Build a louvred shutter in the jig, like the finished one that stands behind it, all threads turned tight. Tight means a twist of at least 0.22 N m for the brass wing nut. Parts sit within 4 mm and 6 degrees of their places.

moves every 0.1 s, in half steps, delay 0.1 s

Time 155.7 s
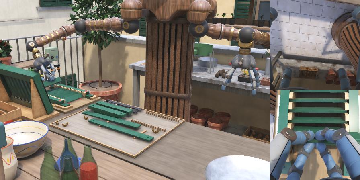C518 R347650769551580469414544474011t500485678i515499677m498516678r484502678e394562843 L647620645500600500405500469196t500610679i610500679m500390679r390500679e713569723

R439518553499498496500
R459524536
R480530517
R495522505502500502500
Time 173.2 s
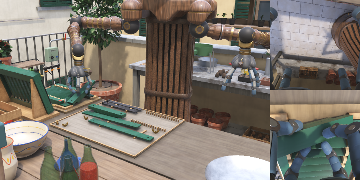C518 R405659730498600492402497483057t500451679i532505673m506528675r470502676e388553832 L647620645500600500405500469196t500610679i610500679m500390679r390500679e713569723

hold
Ri507500502m500503499
Ri507500503
Ri507500503m501503500r508489496
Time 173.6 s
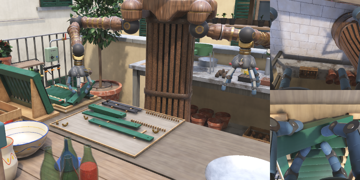C518 R405659730498600492402496482057t500451678i533500674m505528676r470502676e388553832 L647620645500600500405500469196t500610679i610500679m500390679r390500679e713569723

Ri507500502m501503499
Rt500512496i508500502m500503499
Ri508500502m500503499r509489496
Ri508500502m500503499
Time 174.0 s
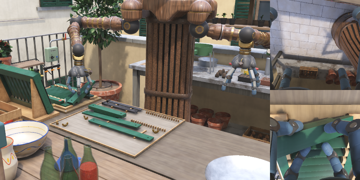C518 R405659730498600492402496482060t500452678i542500677m506532674r469502676e388553832 L648620645500600500405500469196t500610679i610500679m500390679r390500679e713569723

hold
hold
hold
Ri505500500m495506503
Ri507500501
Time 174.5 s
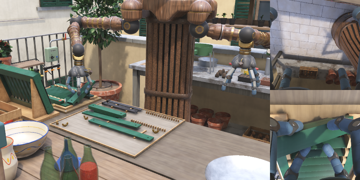C518 R405659730498600492402496482063t500452678i550500679m505534673r469502676e388553832 L648620645500600500405500469196t500610679i610500679m500390679r390500679e713569723

Ri507500501
Ri507500501m498504502
Ri507500500m499504502
Ri506500500
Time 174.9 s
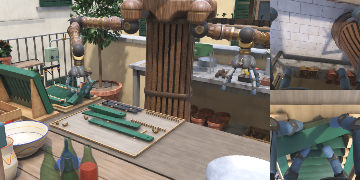C518 R405659730498600492402496482069t500452678i557500680m500540676r469502676e388553832 L648620645500600500405500469196t500610679i610500679m500390679r390500679e713569723

Ri506500500m500503502
hold
hold
R500500500502500500500
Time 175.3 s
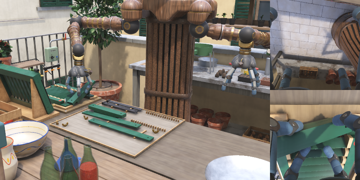C518 R405659730498600492402496482073t500452678i564500680m500545679r469502676e388553832 L648620645500600500405500469196t500610679i610500679m500390679r390500679e713569723

R500502500504500499500
R498502500506500497500
R498502500510502497500
R498504498512502496500
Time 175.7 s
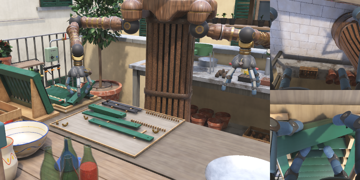C518 R405659730499600496402499482073t500452678i565500680m500545679r469502676e387553830 L648620645500600500405500469196t500610679i610500679m500390679r390500679e713569723

R498504498514500496500
R498504498515500494500
R498504498519500493500
R498504498519500493500
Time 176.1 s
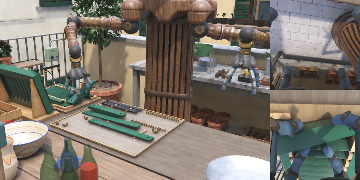C518 R405660730503600505402504482073t500452678i565500680m500545679r469502676e384552821 L648620645500600500405500469196t500610679i610500679m500390679r390500679e713569723

R498506498519502493500
R498506500519502493500
R500504500517500494500e491500451
R500504500513500494500
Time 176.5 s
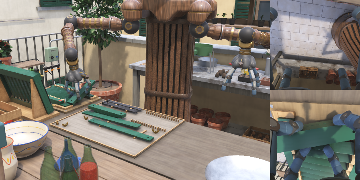C518 R405661730509597521402513484073t500452678i565500680m500545679r469502676e382553811 L648620645500600500405500469196t500610679i610500679m500390679r390500679e713569723

R498502500510500497500
R498502502508500497500
hold
R500500502502500500500
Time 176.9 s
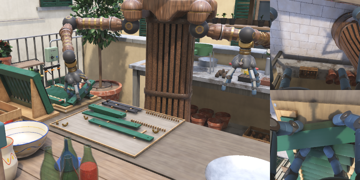C518 R405661730512595528403516485073t500452678i565500680m500545679r469502677e381553805 L648620645500600500405500469196t500610679i610500679m500390679r390500679e713569723

hold
hold
Rt500498501i493500499m500495500r495498503
hold
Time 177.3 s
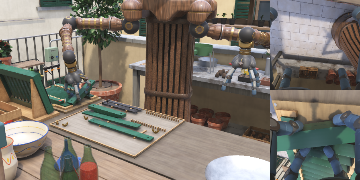C518 R405662730512595529403517485073t500452678i565500680m500545679r469502677e381553804 L648620645500600500405500469196t500610679i610500679m500390679r390500679e713569723

Rm500494500r496498502
Ri493500499m500494500
Ri499501500m500494500
Rm500494500
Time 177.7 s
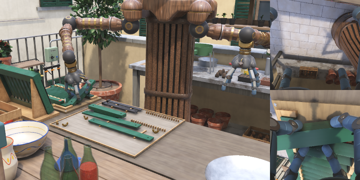C518 R405662730512595529403517485068t500450679i558499679m500538679r464502679e381553804 L647620645500600500405500469196t500610679i610500679m500390679r390500679e713569723

Rt500501500i491501500m500512500r486498500
R503498504500500498500t500496500i495500499m500520500r478498499
R505498507i495500499r477498498
R510496513501498496500t500496500i500500499r490500499
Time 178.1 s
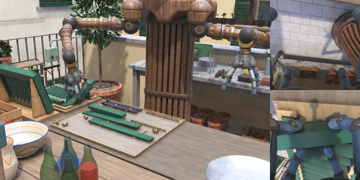C518 R405661730513595529403517485080t500448679i553500679m500548679r450500679e381553804 L648620645500600500405500469196t500610679i610500679m500390679r390500679e713569723

R512494516503494494500i502500500r499500500
R512492516503494494500
R512492516503496494500
R514492516503496494500
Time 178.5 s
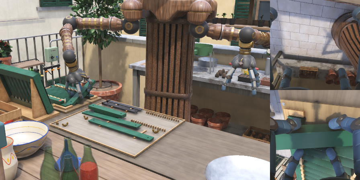C518 R408660733516594531404522482089t500446679i554500679m500555679r444500679e381553806 L648620645500600500405500469196t500610679i610500679m500390679r390500679e713569723

R512494516503496494500e500492500
R510494513503496494500e499494496
R507496509
hold
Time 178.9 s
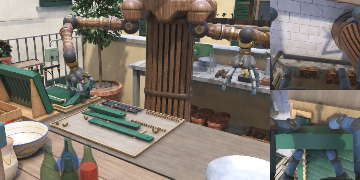C518 R410659736519592534406527479090t500446679i554500679m500555679r445500679e381552807 L648620645500600500405500469196t500610679i610500679m500390679r390500679e713569723

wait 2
R500498502t500505500i495500500m500494500r505500500
hold
Rt500506500i495500500m500494500
Rt500505500i495500500m500494500r504500500
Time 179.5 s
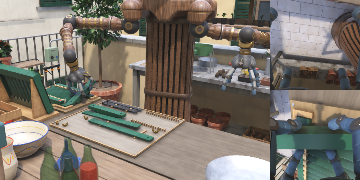C518 R410659736519592534406527480082t500449679i551500679m500551679r448500679e381552807 L648620645500600500405500469196t500610679i610500679m500390679r390500679e713569723

Rt500505500i495500500m500494500r504500500
Rt500505500i495500500m500494500r504500500
Rt500505500i495500500m500499499r504500500
Rt500502500i495500500r504500500
